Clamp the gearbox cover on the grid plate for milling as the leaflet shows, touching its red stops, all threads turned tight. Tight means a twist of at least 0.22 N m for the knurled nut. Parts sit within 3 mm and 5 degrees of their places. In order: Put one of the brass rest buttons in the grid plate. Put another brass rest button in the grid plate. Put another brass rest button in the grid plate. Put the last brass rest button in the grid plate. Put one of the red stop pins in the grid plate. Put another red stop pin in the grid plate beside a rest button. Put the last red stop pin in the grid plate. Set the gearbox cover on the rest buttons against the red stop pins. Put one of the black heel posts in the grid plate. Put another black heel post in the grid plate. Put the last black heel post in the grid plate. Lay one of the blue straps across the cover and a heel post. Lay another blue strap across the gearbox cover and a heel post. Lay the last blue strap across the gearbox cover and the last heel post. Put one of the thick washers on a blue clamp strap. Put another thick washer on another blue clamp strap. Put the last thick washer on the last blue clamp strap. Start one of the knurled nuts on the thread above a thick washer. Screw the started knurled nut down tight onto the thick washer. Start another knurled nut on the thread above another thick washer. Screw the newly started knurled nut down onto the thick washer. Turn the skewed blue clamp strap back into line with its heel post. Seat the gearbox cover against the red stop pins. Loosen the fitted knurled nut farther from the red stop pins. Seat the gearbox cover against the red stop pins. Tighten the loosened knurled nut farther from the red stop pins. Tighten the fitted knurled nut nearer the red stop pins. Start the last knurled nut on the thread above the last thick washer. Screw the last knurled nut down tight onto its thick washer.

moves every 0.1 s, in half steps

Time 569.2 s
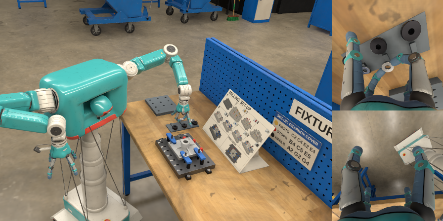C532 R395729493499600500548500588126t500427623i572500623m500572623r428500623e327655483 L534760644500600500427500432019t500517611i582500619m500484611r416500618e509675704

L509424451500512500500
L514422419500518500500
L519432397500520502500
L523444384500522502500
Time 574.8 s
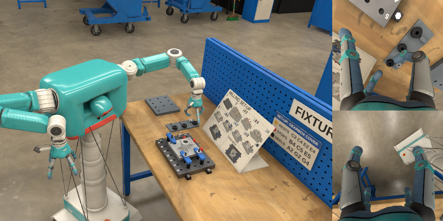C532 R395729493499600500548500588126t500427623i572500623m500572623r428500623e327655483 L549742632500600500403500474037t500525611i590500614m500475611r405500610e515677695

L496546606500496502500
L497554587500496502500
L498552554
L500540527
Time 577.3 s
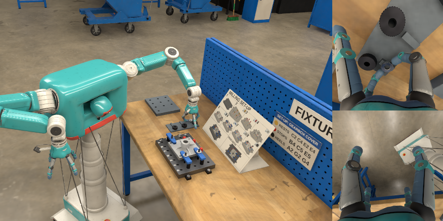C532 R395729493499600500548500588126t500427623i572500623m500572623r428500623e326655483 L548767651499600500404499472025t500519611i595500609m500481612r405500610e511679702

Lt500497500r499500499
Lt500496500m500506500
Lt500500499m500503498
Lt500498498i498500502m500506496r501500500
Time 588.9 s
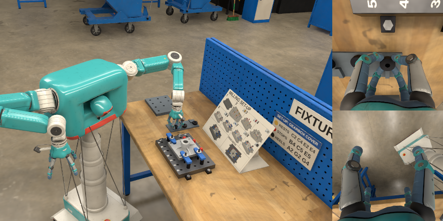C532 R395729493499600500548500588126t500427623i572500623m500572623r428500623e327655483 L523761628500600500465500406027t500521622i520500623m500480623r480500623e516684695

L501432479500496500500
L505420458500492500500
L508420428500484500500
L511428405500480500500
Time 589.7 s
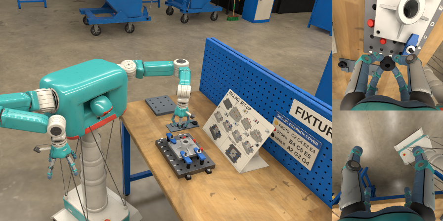C532 R395729493499600500548500588126t500427623i572500623m500572623r428500623e327655483 L527737595500600500487500401027t500521622i520500623m500480623r480500623e526683667

L513476378500478500500
L513482378500478500500
L513488378500478498500
L513492378498478498500
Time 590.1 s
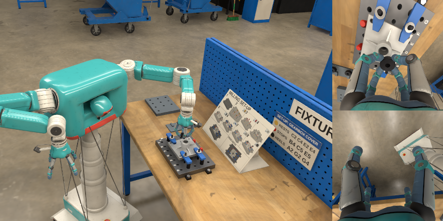C532 R395729493499600500548500588126t500427623i572500623m500572623r428500623e327655483 L531733565499600501506501400027t500520622i520500623m500480623r480500623e526684640

L511504389498480498500
L511514405500482498500
L508524437500488498500
L503526469
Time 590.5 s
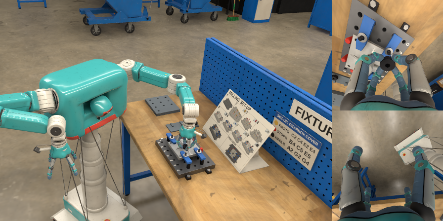C532 R395729492499600500548500588126t500427623i572500623m500572623r428500623e327655483 L533737547499600501517501401027t500520622i520500623m500480623r480500623e518685618

L502518491
hold
hold
hold
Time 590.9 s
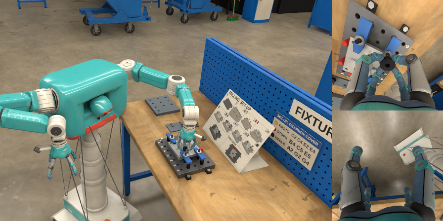C532 R395729493499600500548500588126t500427623i572500623m500572623r428500623e327655483 L533739546500600500516500401027t500520622i520500623m500480623r480500623e518687617

L500504500
L502512500
L500516500
L498514500
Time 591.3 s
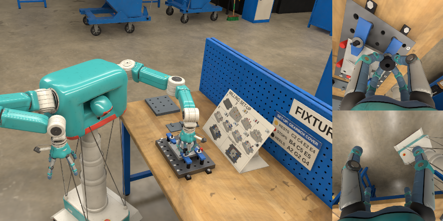C532 R395729493499600500548500588126t500427623i572500623m500572623r428500623e327655483 L533742546500600500517500401027t500520622i520500623m500480623r480500623e517688617

L498510500
L498508500
L498508500
L498506502500506500500
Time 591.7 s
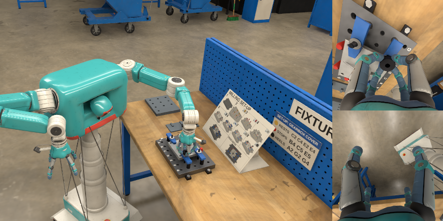C532 R395729493499600500548500588126t500427623i572500623m500572623r428500623e327655483 L533744546500600500516500401027t500520622i520500623m500480623r480500623e517689616

L498502502500540500500
L498502502500576500500
L498502502500592500500
L498502502500596500500
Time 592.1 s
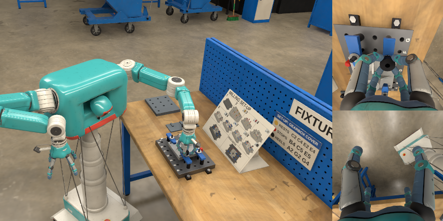C532 R395729493499600500548500588126t500427623i572500623m500572623r428500623e327655483 L533744546500600500463500407027t500521622i520500623m500480623r480500623e517689616

L498502500500596500500
L498502500500596500500
L498502502500598500500
L498502502500598500500
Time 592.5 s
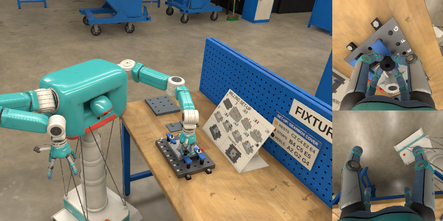C532 R395729493499600500548500588126t500427623i572500623m500572623r428500623e327655483 L533744546500600500411500453027t500520622i520500623m500480623r480500623e517689616

L498502500500598500500
L498502502500596500500
L498500502500596500500
L498500500500598500500
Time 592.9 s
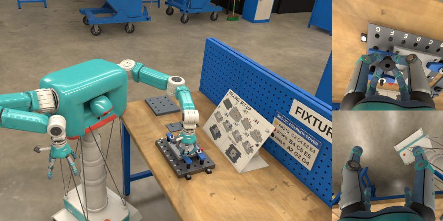C532 R395729493499600500548500588126t500427623i572500623m500572623r428500623e327655483 L533744546500600500403500522027t500520622i520500623m500480623r480500623e517688617

L498502502500598500500
L498500502500590500500
L498500502500558500500
hold
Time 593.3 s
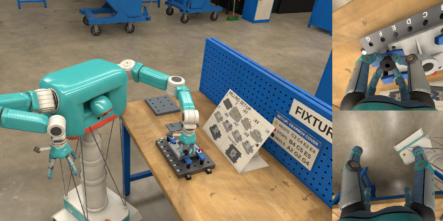C532 R395729493499600500548500588126t500427623i572500623m500572623r428500623e327655483 L533744546500600500425500567027t500520622i520500623m500480623r480500623e518688617

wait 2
Lt500494498i490500496m500510496r510500496
Lt500499500i499500500m500501500r501500500
Lt500502500i501500500m500499500r499500500
Lt500503500i502500500m500498500r497500500
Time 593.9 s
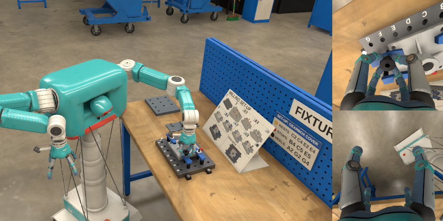C532 R395729493499600500548500588126t500427623i572500623m500572623r428500623e327655483 L533744546500600499427500568031t500522623i522500623m500478623r478500623e518688617

Lt500503500i503500500m500497500r497500500
hold
hold
L498496500i502500500m500498500r498500500
L498494500t500501500
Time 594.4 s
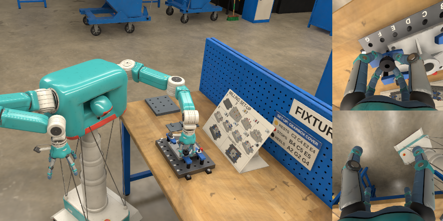C532 R395729493499600500548500588126t500427623i572500623m500572623r428500623e327655483 L533745546500600500427500568036t500524623i525500623m500475623r475500623e518688617

L498490500
L500484500t500501500r499500500
L500478500
L500478500
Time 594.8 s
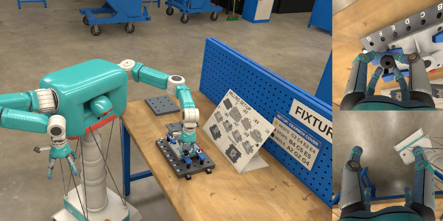C532 R395729493499600500548500588126t500427623i572500623m500572623r428500623e327655483 L533742546500600500427500568038t500525623i526500623m500474623r474500623e518687617

L500480500
L500486500
L500492500
hold
hold
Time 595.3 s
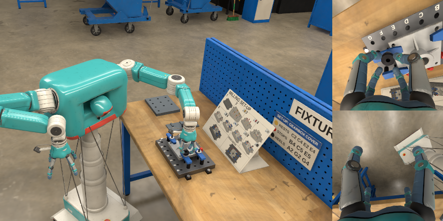C532 R395729493499600500548500588126t500427623i572500623m500572623r428500623e327655483 L534740546499600500427500568038t500525623i526500623m500474623r474500623e517686616

L511498493500490500500t500496501i495500500m500506500r505500500
L526498486500476500500
L533498482500466498500t500496500i495500500r505500500
L531500483500462498500t500494500i494500500m500506500r506500500
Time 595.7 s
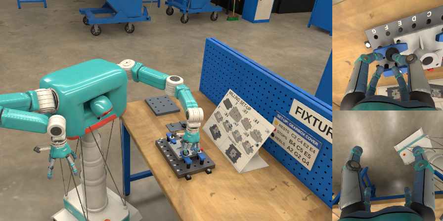C532 R395729493499600500548500588126t500427623i572500623m500572623r428500623e327655483 L538740543500600500417500556030t500522624i522500623m500479623r478500623e515686612

L523506484500460500500t500494500i494500500m500506500r506500500
L511512487500458500500i494500500m500506500r506500500
L498512490500458500500t500495500i494500500m500506500r506500500
L486512491500458500500t500494500i494500500m500506500r506500500
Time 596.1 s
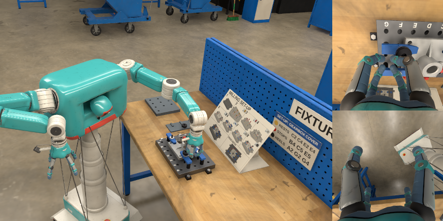C532 R395729493499600500548500588126t500427623i572500623m500572623r428500623e327655483 L541742540499600500404499528018t500516624i516500624m500485624r484500624e510687605

L474506494500458498500t500494500i494500500m500506500r506500500
L467502497500460498500t500494499i494500499m500506499r506500499
L462498503500466500500t500494499i494500499m500507499r506500499
L450498505500474502500t500495500i494500500m500506500r505500500
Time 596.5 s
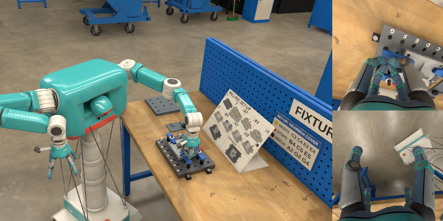C532 R396729493499600500548500588126t500427623i572500623m500572623r428500623e327655483 L536743539501600499400501499005t500509623i509500623m500490624r496500621e512687608

L448500516500476502500t500495500i495500500m500506499r500500502
L459504528500476502500t500494499i494500499m500507498r500500502
L476504536500476502500t500494497i493500496m500510495r502500499
L488502544502474502500t500493496i492500495m500510495r505500497
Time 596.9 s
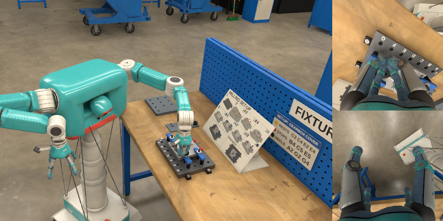C532 R395729492499600501548500588126t500427623i572500623m500572623r428500623e327655483 L527743542500600499402500483001t500508625i507500625m500494624r494500624e516687614

L503504551502474502500t500493496i492500496r507500497
L517504549502474502500r507500497
L529504538500474500500r507500496
L537504526500476500500i492500496r507500496
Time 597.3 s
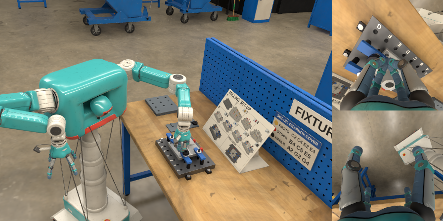C532 R395729493499600500548500588126t500427623i572500623m500572623r428500623e327655483 L527743550500600499406499465000t500507624i506500624m500494624r493500624e520687622

L551504517502474500500t500494497m500507496
L554506504502474500500i496500498
L542506484500476500500t500494497i497500498
L529502473500476500500
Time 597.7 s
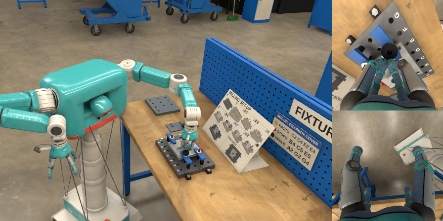C532 R395729493499600500548500588126t500427623i572500623m500572623r428500623e327655483 L537744552500600500415500448001t500506624i506500624m500492625r493500624e520688622

L517500459498476500500t500488492i483500488m500520487r517500488
L505500452500478500500t500480486i472500478m500530476r528500478
L487500452500478500500t500477482i468500472m500534470r532500472
L477500460500476500500t500477483r531500474
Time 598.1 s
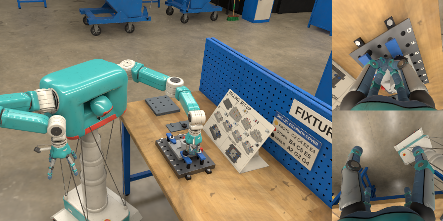C532 R395729493499600500548500588126t500427623i572500623m500572623r428500623e327655483 L541744544500600500426500433000t500505623i505500623m500494624r495500622e515688612

L462500468498476500500
L450502477500478500500i469500474m500534472
L447504494500478502500t500482487i476500482m500527480r522500483
L455504510500476502500t500489493i485500490m500518489r514500491
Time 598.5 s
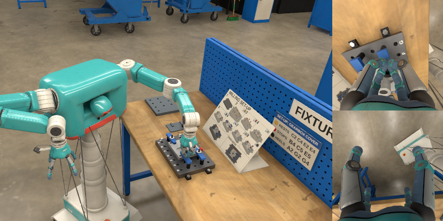C532 R395729492499600501548500588126t500427623i572500623m500572623r428500623e327655483 L533743539501600499438500421000t500506623i505500623m500495624r495500622e513687609

L461504527500476502500t500496497i495500497m500507496r505500497
L471506542502476500500t500497498i496500498m500505497r504500498
L488506546502474502500
L500506545500474502500i495500497r505500497
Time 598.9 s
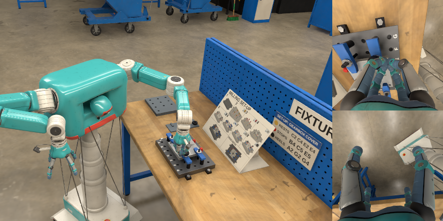C532 R395729493499600500548500588126t500427623i572500623m500572623r428500623e327655483 L526744544500600499453499412001t500507624i506500623m500493624r493500623e517688616

L514504544500476500500
L528504543502476500500m500507496
L540504532502474502500t500496497m500507496r505500497
L540504515500476502500i498500499
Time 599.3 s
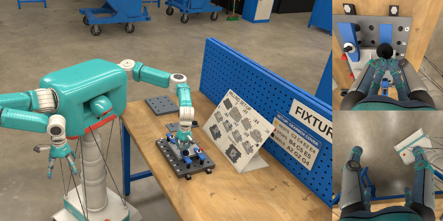C532 R395729493499600500548500588126t500427623i572500623m500572623r428500623e327655483 L529744552500600499468500405003t500508624i505500622m500492624r493500623e521688623

L526502506500486500500
Lt500490494i486500491m500518488r516500490
Lt500483487i475500480m500528477r526500479
Lt500480484i472500474m500532471r529500474
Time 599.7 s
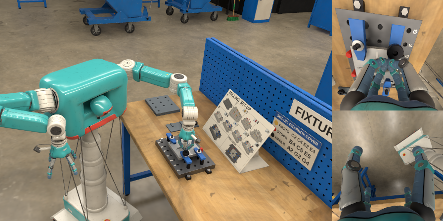C532 R395729493499600500548500588126t500427623i572500623m500572623r428500623e327655483 L533744553500600500476500403000t500505622i506500622m500494623r494500622e521688624

L503500495500500500500t500484487i476500480m500527477r525500479
L511500493500484500500t500490493i485500489m500518487r516500489
L526500486500458500500t500504502i504500503m500498501r497500503
L530500477500440500500t500505502i505500503r497500502
